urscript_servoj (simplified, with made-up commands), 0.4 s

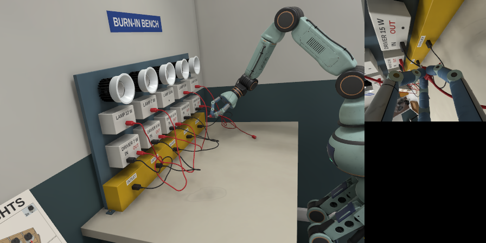R joints 17 26 112 -80 -48 -112, 574 4 949, 65 55 -53, -67 8 -74, 5, tips 0 -7 143, 11 4 145, -12 3 145. Torso joints 229. Base. Camera 174 1262 1298, 40 -88 -27, -92 -38 -13
servoj([0.2951, 0.4597, 1.9597, -1.3898, -0.8441, -1.9548])
rq_move(246)
set_thumb([0.000, -0.007, 0.143])
set_index([0.011, 0.004, 0.145])
set_middle([-0.012, 0.003, 0.145])
set_torso([0.229])
set_base([0.000, 0.000, 0.0000])

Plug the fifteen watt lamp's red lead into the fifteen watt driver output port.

servoj([0.2167, 0.4956, 1.9016, -1.0625, -0.7251, -1.7618])
rq_move(231)
set_thumb([0.000, 0.003, 0.137])
set_index([-0.020, -0.005, 0.122])
set_middle([0.019, -0.006, 0.122])
